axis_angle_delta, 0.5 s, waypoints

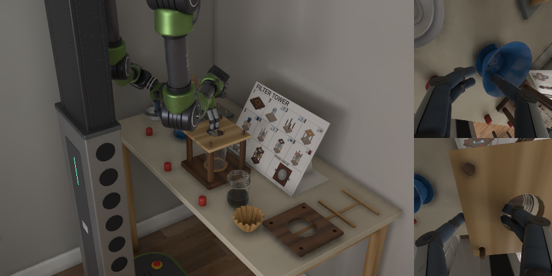R 374 66 171, 0 -2 -100, -1 -100 2, 61, tips 0 -39 145, 12 39 147, -12 39 147. L 374 350 88, 25 -31 -92, 58 -71 40, 25, tips 0 21 145, 12 -20 147, -12 -21 147. Base. Camera -596 -1386 1170, 48 71 -52, 83 -56 0

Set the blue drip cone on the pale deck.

right position: -0.4 -4.5 5.7; rotation: 0.17 0.04 -0.98 0.7; gripper: 7.3; thumb: 0.0 -0.6 0.1; index: 0.0 0.6 0.0; middle: 0.0 0.6 0.0
left position: 0.5 -0.5 -1.6; gripper: 0.7; thumb: 0.0 -1.0 0.0; index: 0.0 0.9 0.0; middle: 0.0 0.9 0.0
